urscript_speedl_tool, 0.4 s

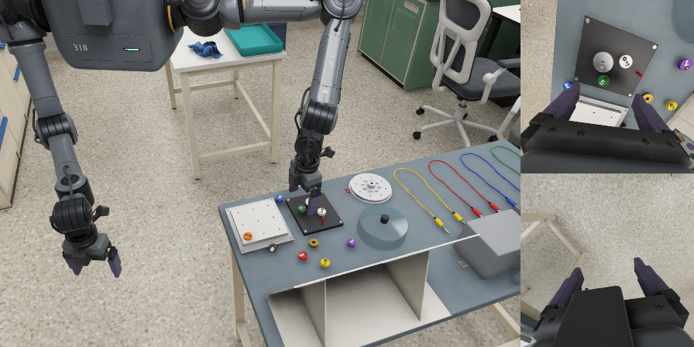R -412 859 597, 0 100 0, -100 0 6, 94. L 134 814 817, 0 100 0, 45 0 -89, 94. Base. Camera 1717, 1 66 75, 100 -1 0

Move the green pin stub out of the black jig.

speedl(in_tool([0.000, 0.000, 0.000, 0.00, 0.00, 0.00]), a=5) # right
rq_move(0) # right
speedl(in_tool([0.015, -0.014, 0.027, 0.00, 0.00, 0.02]), a=5) # left
rq_move(109) # left
set_base([0.000, 0.000, 0.000])
